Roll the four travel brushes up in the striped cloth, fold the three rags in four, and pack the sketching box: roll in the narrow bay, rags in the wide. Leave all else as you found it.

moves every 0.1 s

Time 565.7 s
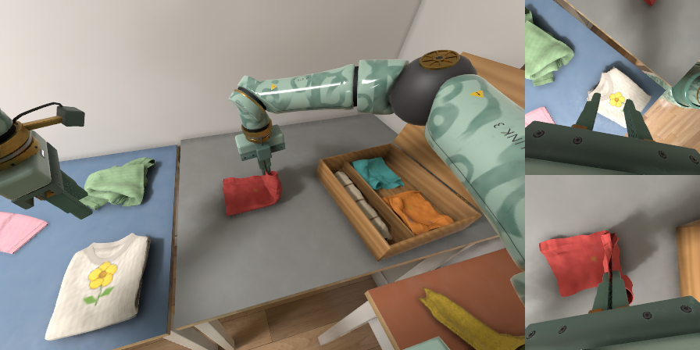C546 R501604353516599504596484524003e555532320 L418578306506599510562504422039e370532244 E486546

R478503494502500493500 L487496483499495500500
R479505494502500493500 L487496484499496500500
R479505494502500493500 L487496485499496500500
R481507494502500493500 L487496485499495500500
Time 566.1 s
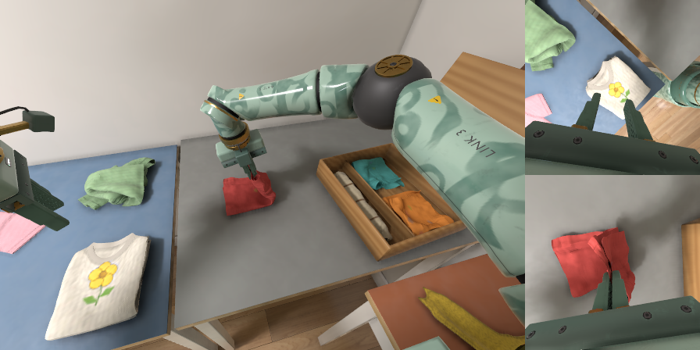C546 R492605351526596506594474523003e541533318 L412576299506599510567503426039e367532236 E486546

R482509495502499493500 L488497486499495500500
R484512495502499493500 L493498491
R484513496502500493500 L498499496
R487514497502500493500
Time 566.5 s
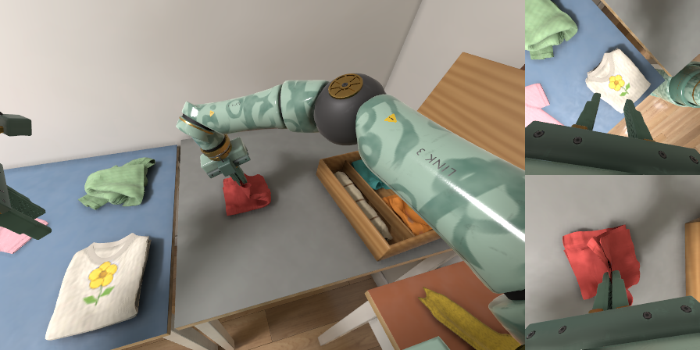C546 R485610349535593509590464523003e528537314 L409576296505599509570503429039e366532231 E486546

R488513497502500493500
R489512496502500494500
R490511496502500496500
R492512498502500496500
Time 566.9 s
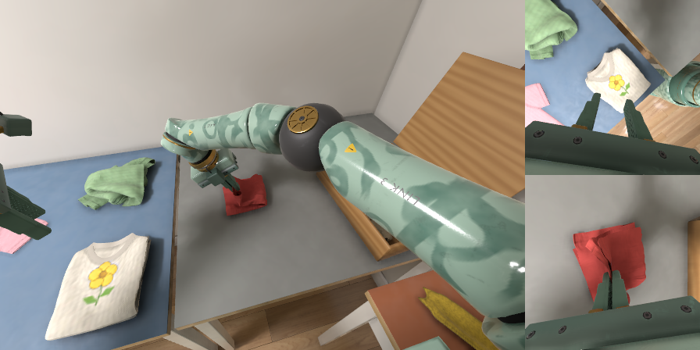C546 R480616348543590511587456522003e516544308 L409576295505599509570503429039e366532231 E486546

R494512499501500496500e482523485
R494512498501500496500e481525483
R496511498501500496500e482521481
R498506498e487513486
